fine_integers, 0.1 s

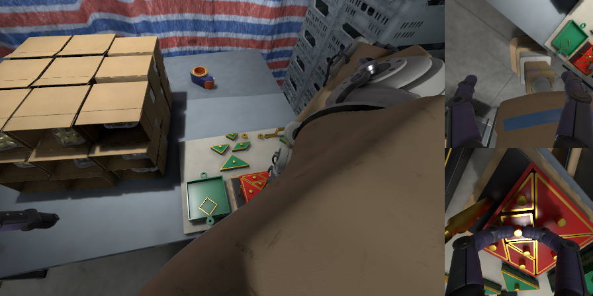R 92 -376 59, 0 0 -100, 2 100 0, 8, tips 0 -13 130, 0 11 130. L 253 127 503, 0 0 -100, 0 -100 0, 126, tips 0 75 146, 0 -74 147. Base. Head -48 56. Camera 62 -55 730, 37 -42 -83, -74 -67 0
9239,-37605,5909,263,31370,5,755,0,-1341,12951,0,1074,12990,25327,12746,50269,-31409,-2,17,12610,0,7456,14602,0,-7400,14658,0,0,0,-8389,9769

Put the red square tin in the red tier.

9250,-37602,5925,265,31370,3,0,0,-817,12716,0,95,12409,25337,12757,50267,-31420,-5,21,12610,0,7456,14602,0,-7400,14658,-4,-2,0,-8382,9768
